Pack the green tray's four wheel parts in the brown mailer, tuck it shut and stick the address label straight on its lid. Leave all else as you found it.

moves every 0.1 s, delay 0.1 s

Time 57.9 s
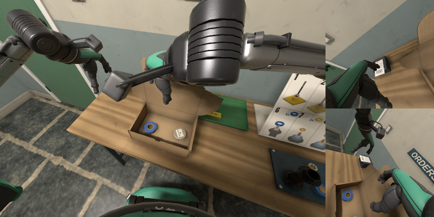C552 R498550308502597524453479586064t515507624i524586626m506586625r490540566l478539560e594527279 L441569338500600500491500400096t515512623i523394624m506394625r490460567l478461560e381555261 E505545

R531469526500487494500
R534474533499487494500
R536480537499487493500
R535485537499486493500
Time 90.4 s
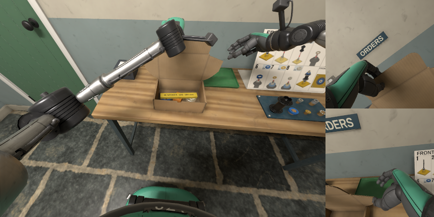C552 R570564371438574525538500593038t515520625i524573625m507573626r490541566l479539560e616528254 L512552372508575565492566425000t515461623i523447625m505448625r490460564l479461557e430561293 E505545

L498511487518500498500t503475489i497511495m500514492r500500497
L498513489518500499500r500500497l500500498
L498515490518500499500m501515492r500500497l500500498
L498518492518499499500
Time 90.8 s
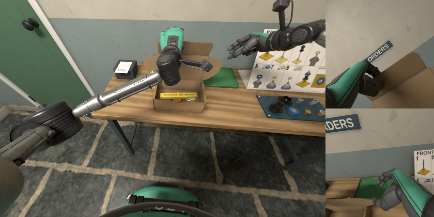C552 R570563371438574525538500593038t515520625i524573625m507573626r490541566l479539560e616528255 L512554368510556582494583445000t515460623i523446625m507448626r491460560l479461555e425568289 E505545

L499520494518499498500t503477490i498513495r500499497l500499498e494513488
L499522497518500498500
R500501502 L500524499518500499500t502480491i497514494m496517490l500499498
L500526501517500499500m496518490r499499498
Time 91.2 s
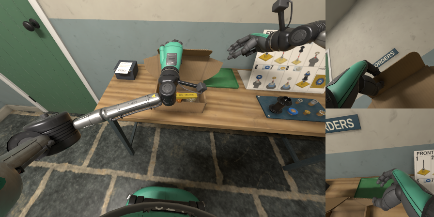C552 R570564371438574525538499593038t515520625i524573625m507573626r490541566l479539560e616528255 L512558365511532594497595468000t516458623i524446625m508446626r491459558l479459552e424573285 E505545

L500526503517500499500
L499524504517500498500
L499524505517500498500t503478490r500498499l500499499
L499523506517499498500
